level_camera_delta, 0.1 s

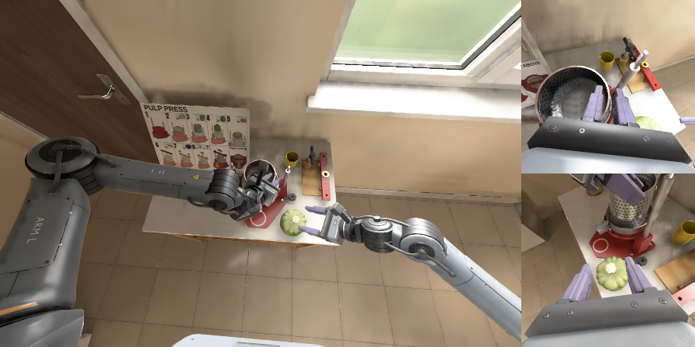R 152 624 113, -68 67 30, 41 0 91, 60. L 44 608 247, 41 68 61, 83 -1 -56, 22. Base. Head 4 66. Camera 802, 0 91 41, 100 0 0

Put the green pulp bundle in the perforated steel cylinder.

R500500500 L496473497500499500540 B500500500
